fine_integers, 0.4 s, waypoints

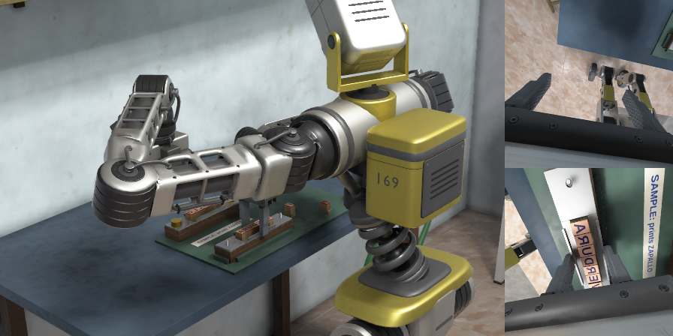R 394 -66 51, 0 -1 -100, 100 1 0, 45. L 287 295 272, 0 0 -100, 0 -100 0, 110. Base. Camera -811 1214 895, 64 -68 -37, -74 -68 -3
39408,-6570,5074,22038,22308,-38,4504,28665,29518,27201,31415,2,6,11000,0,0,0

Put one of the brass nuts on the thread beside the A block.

39410,-6590,4963,22031,22305,-10,6004,28691,29522,27173,31415,3,2,11000,3,2,1
